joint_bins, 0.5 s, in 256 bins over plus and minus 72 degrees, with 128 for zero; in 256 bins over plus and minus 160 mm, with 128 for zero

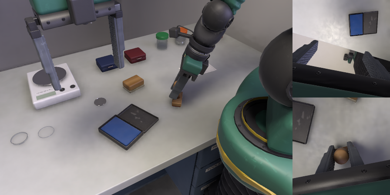R joints -26 39 22 118 -70 13 63, 393 136 901, 24 24 -94, 72 -70 0, 30. L joints 34 0 -7 117 0 64 -41, 308 413 1125, 0 0 -100, 0 -100 0, 110. Torso joints 683. Camera -42 506 1345, 66 -40 -64, -54 -84 -2

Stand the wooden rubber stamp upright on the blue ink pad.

135 126 137 128 136 133 118 0 128 128 128 128 128 128 128 255 128
